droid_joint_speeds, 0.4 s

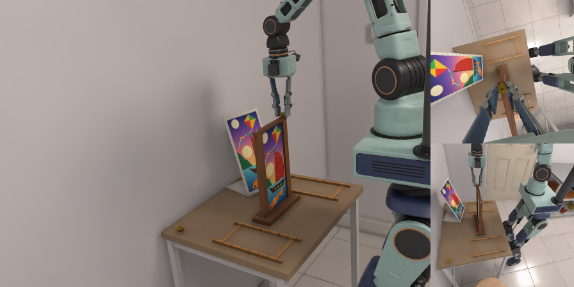R joints 29 14 20 116 -6 51 82, 429 -77 340, 0 1 -100, -100 -3 0, 23. Torso joints 419. Base. Camera -257 1105 703, 61 -72 -32, -78 -61 -12

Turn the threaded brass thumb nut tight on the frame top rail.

[-0.31, -0.02, -0.36, 0.01, 0.11, -0.02, 1.96, 1.00, 0.000, 0.000, 0.000, 0.000]
